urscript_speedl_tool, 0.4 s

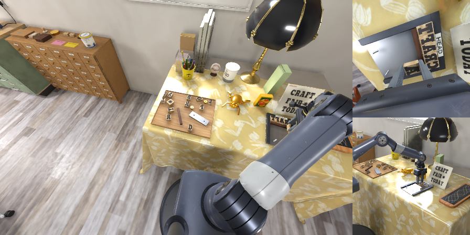R 674 677 393, 0 100 1, 38 0 93, 41. Base. Camera 751, 0 83 56, 100 0 0

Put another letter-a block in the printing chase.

speedl(in_tool([0.001, 0.001, 0.012, 0.00, 0.00, 0.00]), a=5)
rq_move(174)
set_base([0.000, 0.000, 0.000])
